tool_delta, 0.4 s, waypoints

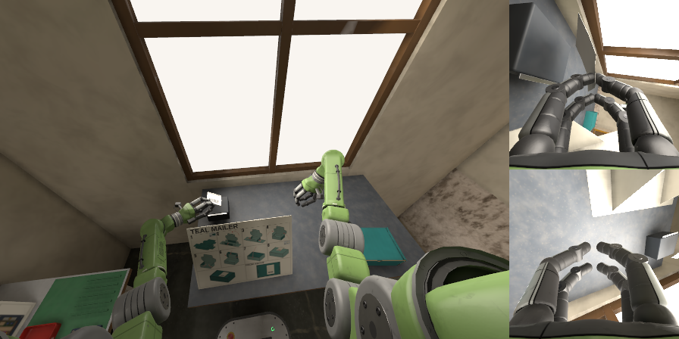R 218 681 468, -34 93 -11, -94 -35 -2, 8, tips 19 -12 147, 18 12 146, -18 11 147, -18 -11 147. L -220 710 472, 69 27 67, 19 -96 19, 0, tips 18 5 145, 18 -5 145, -18 -4 146, -18 6 146. Base. Camera 891, 0 71 71, 100 0 0

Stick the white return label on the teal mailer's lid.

R500500500500500500499t500500500i500500500m500500500r500500500 L527623486508500501500t500479487i500531478m500532478r500468478 B500500500
